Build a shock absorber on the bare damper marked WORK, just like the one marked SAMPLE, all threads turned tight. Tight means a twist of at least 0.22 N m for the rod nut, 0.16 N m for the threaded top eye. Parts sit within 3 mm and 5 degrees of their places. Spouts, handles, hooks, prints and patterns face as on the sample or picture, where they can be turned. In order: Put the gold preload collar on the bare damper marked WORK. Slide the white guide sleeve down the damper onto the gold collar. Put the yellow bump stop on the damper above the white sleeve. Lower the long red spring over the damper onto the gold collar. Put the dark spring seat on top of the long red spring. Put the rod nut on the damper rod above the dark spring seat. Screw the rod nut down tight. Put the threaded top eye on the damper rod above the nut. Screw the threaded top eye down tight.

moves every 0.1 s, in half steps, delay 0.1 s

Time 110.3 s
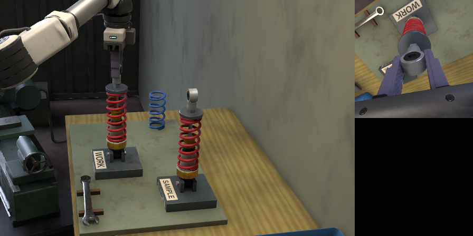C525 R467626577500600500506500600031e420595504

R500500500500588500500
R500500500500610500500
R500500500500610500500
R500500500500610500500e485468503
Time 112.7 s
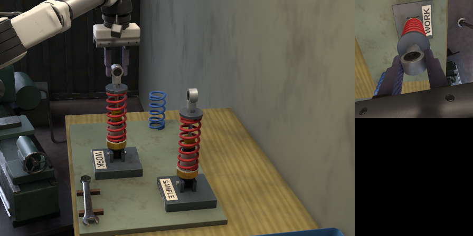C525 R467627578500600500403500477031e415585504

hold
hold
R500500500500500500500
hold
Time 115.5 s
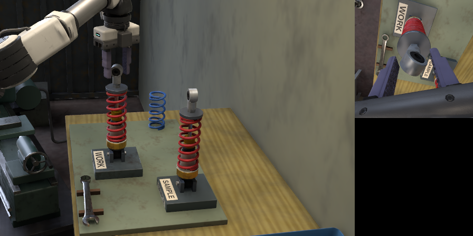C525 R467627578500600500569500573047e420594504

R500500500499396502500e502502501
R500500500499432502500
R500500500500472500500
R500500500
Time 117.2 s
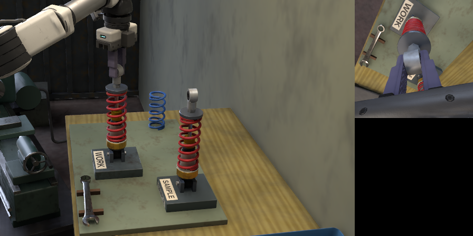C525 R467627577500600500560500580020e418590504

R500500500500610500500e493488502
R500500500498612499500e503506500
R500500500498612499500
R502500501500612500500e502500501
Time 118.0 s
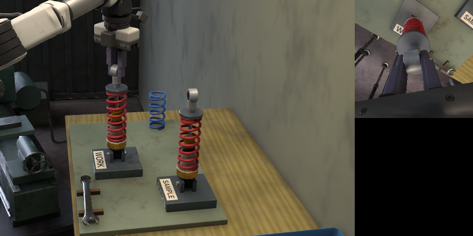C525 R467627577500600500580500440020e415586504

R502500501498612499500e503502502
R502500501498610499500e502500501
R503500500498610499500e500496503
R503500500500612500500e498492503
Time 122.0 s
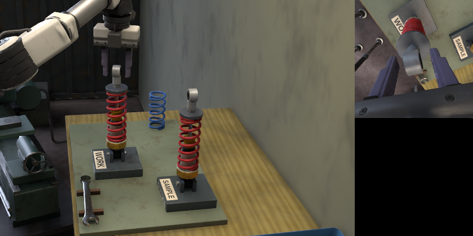C525 R467627577500600500600500493046e420595504

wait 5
R501500498500500500490
hold
hold
hold
hold
R500500500500544500500
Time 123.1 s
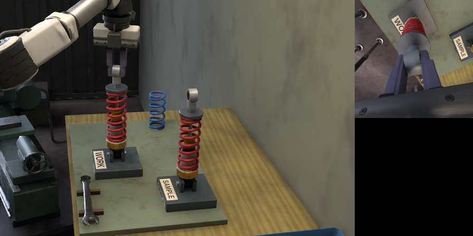C525 R467627578500600500600500493020e420595504

R500500500500586500500
R500500500500610500500
R500500500500610500500
R500500500500610500500e485470503
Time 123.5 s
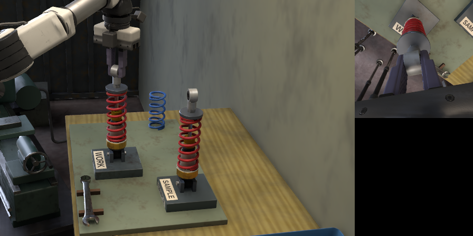C525 R467627578500600500585500448020e418590504

R500500500498610499500e490482503
R500500500498612499500e499496502
R500500500498612499500e499498502
R500500500498612499500e503506500
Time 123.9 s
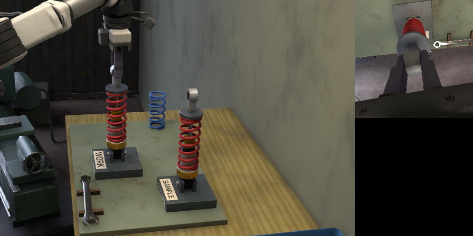C525 R467627578500600500524500403020e416586504

R500500500498610499500e499494502
R500500500498610499500e502498501
R500500500498612499500e496490502
R500500500498612499500e500498503
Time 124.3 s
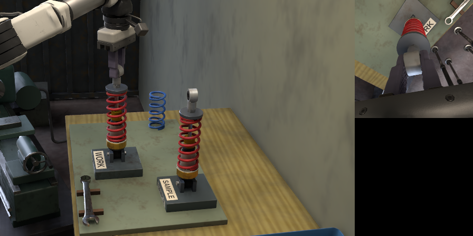C525 R467627577500600501448501415020e416586504

R500500500498612499500e500496503
R500500500497610500500e505502504
R500500500497604500527
R500500500497568500500
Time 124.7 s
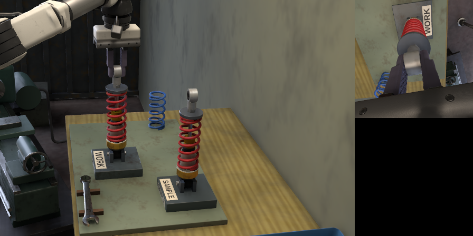C525 R467627577500600501403500476020e415586504

Re498492503
hold
hold
hold
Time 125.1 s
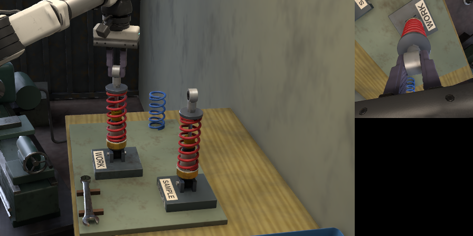C525 R467627577500600501400500506020e414585504

hold
hold
hold
hold
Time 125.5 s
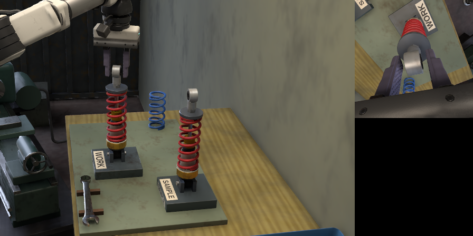C525 R467627578500600500400500506043e415584504

R500500500500494500500
R500500500500458500500
R500500500500416500500
R502500501500394500500
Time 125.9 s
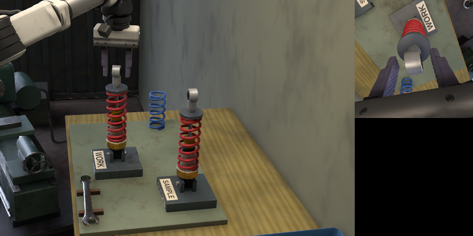C525 R467627577500600500400500495047e415585504

R502500501500390500500
R501500498500390500500
R498500499500388500500e508518499
R500500500500388500500
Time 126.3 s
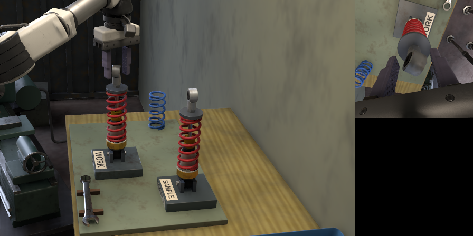C525 R467627577500600500431500427047e419593504

R500500500499390502500e500498500
R500500500499390502500e502502501
R500500500500390500500e496492499
R500500500502388501500e501504498
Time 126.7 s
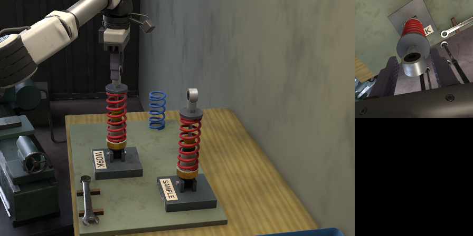C525 R467627577500600499503499400047e420594504

R500500500500388500500e496492499
R500500500500390500500e502504501
R500500500500390500500e497494500
R500500500502388501500
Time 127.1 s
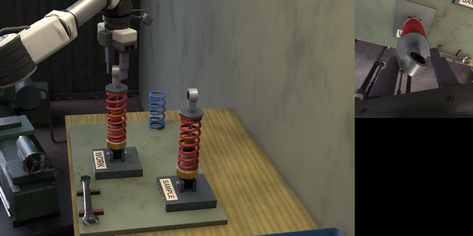C525 R467627577500600500573500431047e420594504

R500500500500396500500e503504500
R500502500500432500500
hold
hold
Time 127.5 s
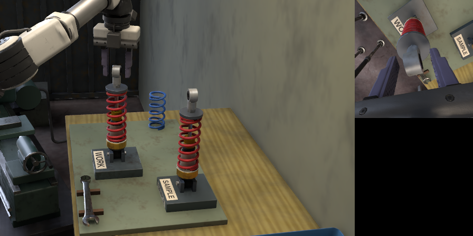C525 R467627578500600500600500492047e420595504

R500500500500500500466
hold
hold
hold
hold
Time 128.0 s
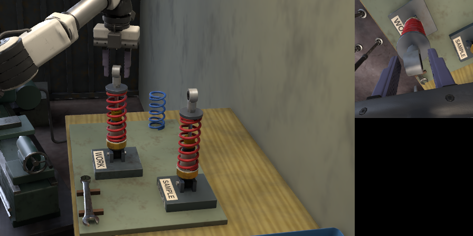C525 R467627577500600500600500494034e420595504

hold
hold
hold
R500500500500546500490
R500500500500590500500
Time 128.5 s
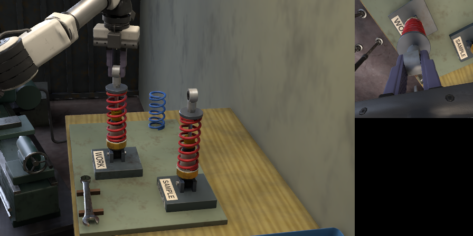C525 R467627578500600500600500494020e420595504

R500500500500612500500
R500500500500612500500
R500500500500614500500e486472505
R500500500500614500500e489480504
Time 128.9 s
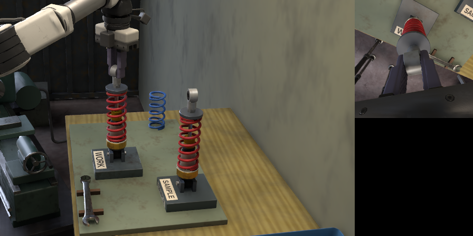C525 R467627578500600500573500431020e417588504

R500500500500614500500e499496502
R500500500500614500500e500500500
R500500500500614500500e504504501
R500500500498614499500e499496502
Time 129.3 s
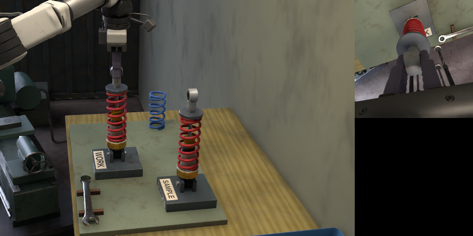C525 R467627578500600500500500400020e415586504

R500500500498614499500e500498503
R500500500498612499500e502502501
R500500500498596499500e504504501
R500500500498578499500
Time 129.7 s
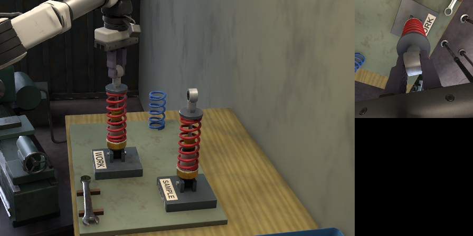C525 R467627578500600500428500430020e415586504

R500500500498560499500
R500500500498546499500e500498503
R500500500500532500500e508514499
R500500500500522500500e510516500
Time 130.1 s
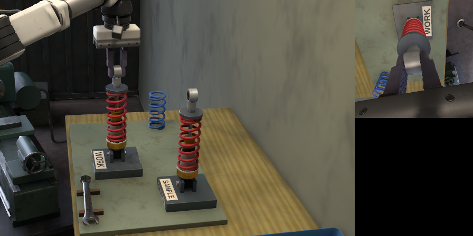C525 R467627578500600501405500468020e415585504

hold
hold
hold
R500500500498502499519
hold
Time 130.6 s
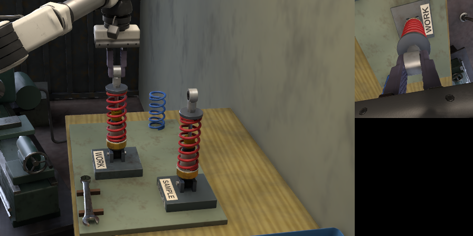C525 R467627578500600501403500477020e416587504

hold
hold
hold
hold
R500496500
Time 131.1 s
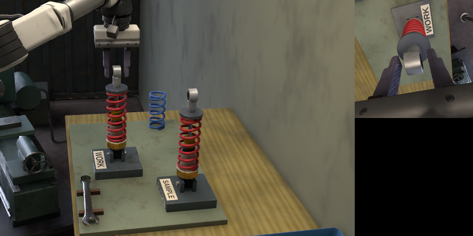C525 R467627578501600500403501478039e416587504

R500482500
R500462497
R493442487
R481432472
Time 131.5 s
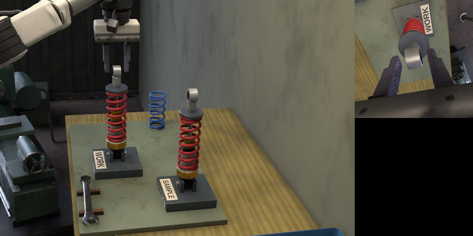C525 R467622577501600500403501478039e415585505

R462446448
R448470427e442506447
R444488419
R448494424
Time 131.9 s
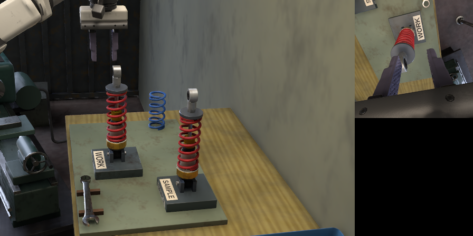C525 R459613566501600500403501478039e407582499

R460498444
R474500465
R488500483
hold
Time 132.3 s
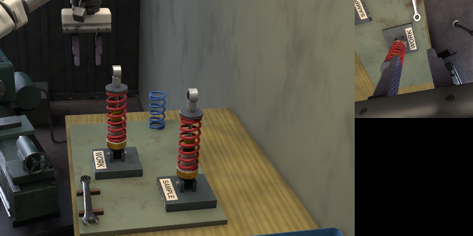C525 R451612555501600500403501478039e396585490

hold
hold
hold
hold
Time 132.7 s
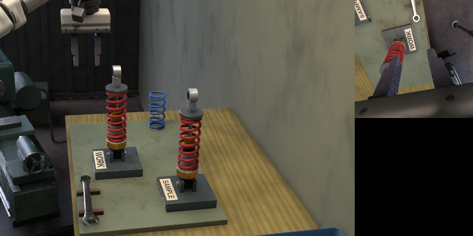C525 R451612555501600500403501478039e396586490

hold
hold
hold
hold
